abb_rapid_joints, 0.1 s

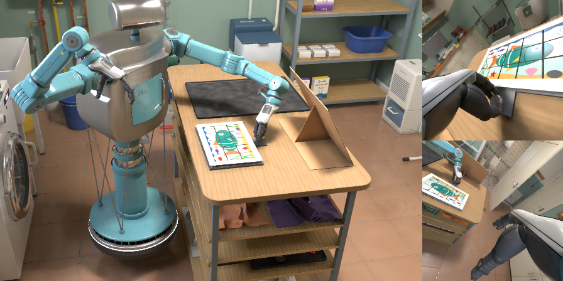R joints -2 92 65 113 110 -100 9, 360 -400 363, 0 0 -100, 92 38 0, 96, tips 15 -12 123, 21 106 124, 4 106 125. L joints 84 24 -70 46 105 -76 -72, 625 168 38, 0 0 -100, -6 100 0, 22, tips 17 -28 124, 24 -65 125, 7 -66 125. Torso joints 240. Base. Camera 1394 -1398 1050, -47 72 -52, 83 56 2
T_ROB_R: MoveAbsJ [-2.2,91.7,65.1,112.7,110.1,-99.7,9.4], vmax, fine, tool0;
T_ROB_R: g_MoveTo 96.0;
T_ROB_R: Set_thumb [15.1,-12.1,123.1];
T_ROB_R: Set_index [21.2,105.7,124.2];
T_ROB_R: Set_middle [4.1,106.4,125.3];
T_ROB_L: MoveAbsJ [84.4,24.3,-69.7,46.3,105.0,-76.0,-71.8], vmax, fine, tool0;
T_ROB_L: g_MoveTo 22.2;
T_ROB_L: Set_thumb [17.0,-28.3,123.9];
T_ROB_L: Set_index [24.1,-65.3,124.8];
T_ROB_L: Set_middle [6.7,-65.7,124.6];
Set_torso [239.6];
Set_base [0.0,0.0,0.0];

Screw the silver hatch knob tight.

T_ROB_R: MoveAbsJ [-2.2,91.7,65.0,112.6,110.1,-99.6,9.3], vmax, fine, tool0;
T_ROB_R: Set_thumb [15.0,-12.0,123.1];
T_ROB_R: Set_index [21.2,105.6,124.3];
T_ROB_R: Set_middle [4.0,106.3,125.3];
T_ROB_L: MoveAbsJ [85.5,20.8,-69.4,39.5,105.8,-80.1,-79.2], vmax, fine, tool0;
T_ROB_L: g_MoveTo 7.2;
T_ROB_L: Set_thumb [14.6,-39.7,120.9];
T_ROB_L: Set_index [22.6,-61.9,124.1];
T_ROB_L: Set_middle [6.6,-61.5,122.6];
